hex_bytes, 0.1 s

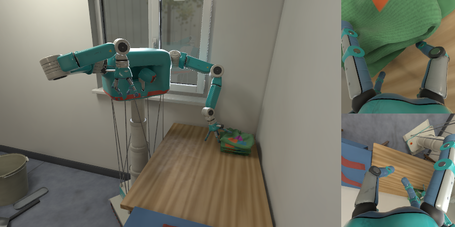R -216 282 938, 0 100 0, 68 0 74, 26, tips 0 -20 123, 96 0 108, 0 20 123, -96 0 108. L 369 708 1291, 44 90 -6, -17 1 -99, 96, tips 0 54 123, 96 0 108, 0 -55 124, -97 0 108. Base. Camera 1560, 1 38 93, 100 -3 0

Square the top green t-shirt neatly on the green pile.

800800800800800800CB380080080080080080080080080080080080080D7EB8077F88008143CC800800800800800800800800800800800800800800800
